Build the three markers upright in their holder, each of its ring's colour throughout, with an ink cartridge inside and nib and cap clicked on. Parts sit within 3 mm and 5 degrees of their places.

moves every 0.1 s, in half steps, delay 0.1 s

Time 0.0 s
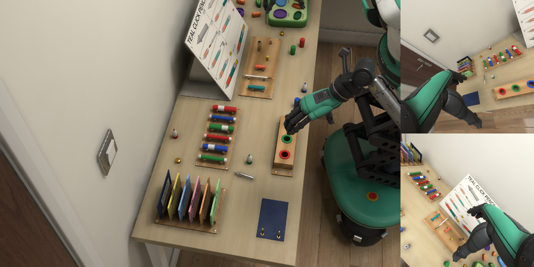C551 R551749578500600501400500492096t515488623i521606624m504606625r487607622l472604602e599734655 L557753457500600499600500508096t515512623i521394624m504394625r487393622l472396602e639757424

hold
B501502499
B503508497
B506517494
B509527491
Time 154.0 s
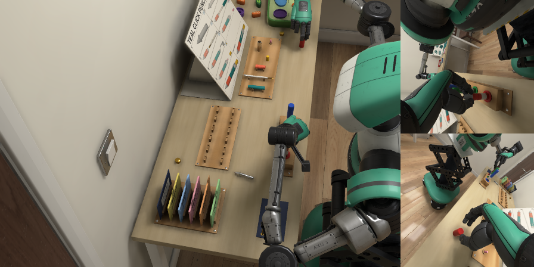C551 R577808614500600500492500400027t515525624i524568625m507568625r490540566l478539560e626762576 L547796473473590535420499440008t515467624i524447625m506443625r490457556l478458551e531782368

L499504502
hold
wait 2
L500506500t502479492i499505498m499512494
L500512500t502478492i499506498m499513494
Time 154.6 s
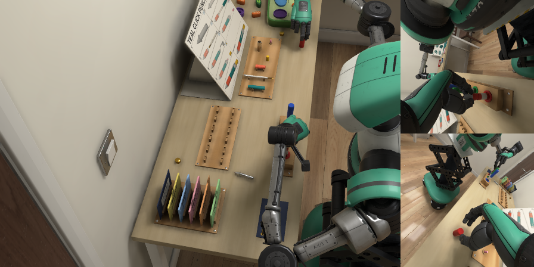C551 R577808614500600500492500400027t515525624i524568625m507568625r490540566l478539560e626762576 L547796474473590535420499440008t515467624i524447625m506443625r490457556l478458551e530782368

L500516500m499513493
L499518498
L499518498
L498518499
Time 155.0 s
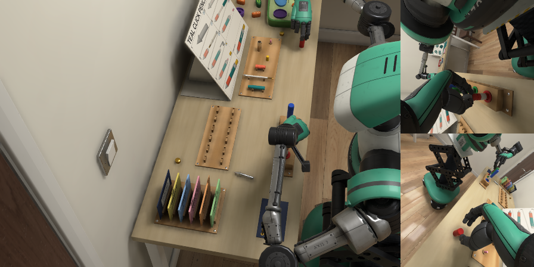C551 R577808614500600500492500400027t515525624i524568625m507568625r490540566l478539560e626762576 L547796474473590535420499440007t513467624i524447625m505443624r490457556l478458551e531782368

L498514501
L498512501t501483493i499501499
L498516501t501480493i499503499m501515493
L498516501
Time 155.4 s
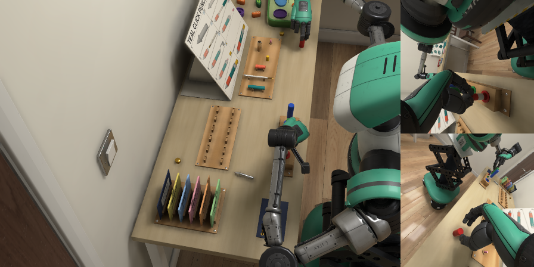C551 R577808614500600500492500400027t515525624i524568625m507568625r490540566l478539560e626762576 L547798474473590535420499440004t515465623i524449624m505442625r490457556l478458551e531783367

L498516501t502481493m500514493
Lt503480493i498507497m499512495
hold
hold
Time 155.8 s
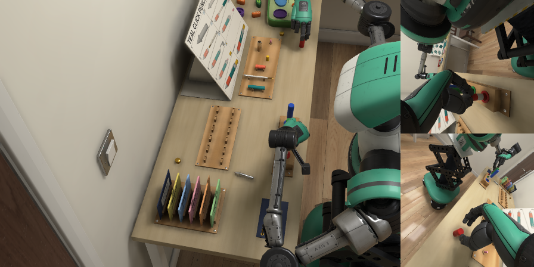C551 R577808614500600500492500400027t515525624i524568625m507568625r490540566l478539560e626762576 L547799474473590535420499440004t514465623i523450624m505441625r490457556l478458551e531783367

L497518503
hold
L496520501
hold
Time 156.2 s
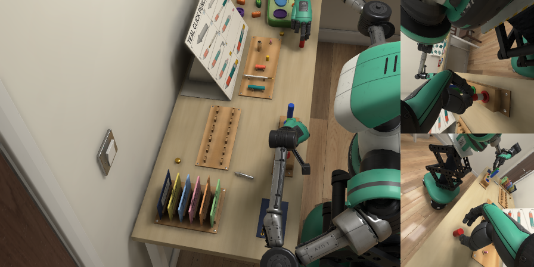C551 R577808614500600500492500400027t515525624i524568625m507568625r490540566l478539560e626762576 L547799474473590535420499440004t513465623i523450624m505441625r490457556l478458551e531783367

L497522503
hold
hold
hold
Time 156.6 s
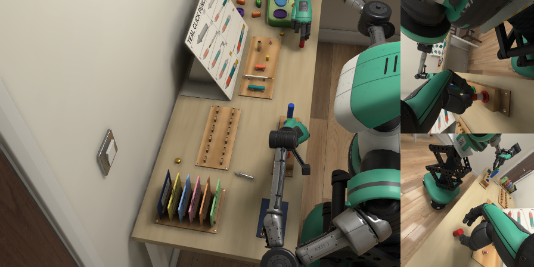C551 R577808614500600500492500400027t515525624i524568625m507568625r490540566l478539560e626762576 L547799473473589536420499440004t512465623i523451623m505440625r490457556l478458551e531783367

L497522503
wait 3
L497510503t503490497i499502499m500507498
L497502503t500499500i500499500m500501500
L497500503t500501500m500499500
Lt500502500i500498500m500499499
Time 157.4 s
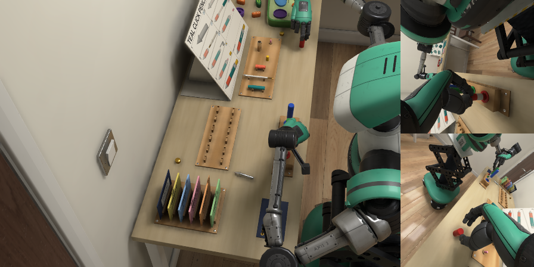C551 R577808614500600500492500400027t515525624i524568625m507568625r490540566l478539560e626762576 L547799474473590535420499440006t512466623i523450624m505439626r490457556l478458551e531783367

Lt500502500i500497500m500498499
Lt500503500i500497500m500498500
Lt502507500i502486501m500494500r500501504l500501503
Lt503508501i501487502m501495500
